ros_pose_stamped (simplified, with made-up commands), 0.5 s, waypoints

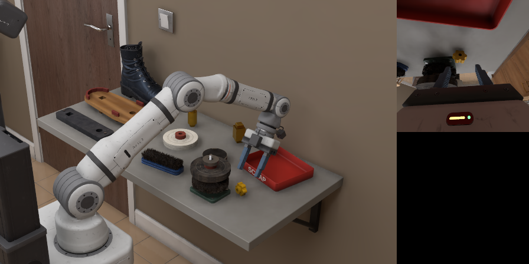R 607 -147 86, -54 -2 -84, 3 -100 0, 59. Base. Camera -727 -1241 1169, 62 62 -48, 71 -71 1
pose: {position: {x: 0.6072, y: -0.1465, z: 0.0864}, orientation: {x: 0.959, y: 0.016, z: -0.284, w: 0.004}}
gripper: {position: 0.0590}
base: {forward: 0.0000, left: 0.0000, turn_left: 0.000}

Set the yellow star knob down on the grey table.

pose: {position: {x: 0.6138, y: -0.1458, z: 0.0514}, orientation: {x: 0.927, y: -0.110, z: -0.356, w: -0.041}}
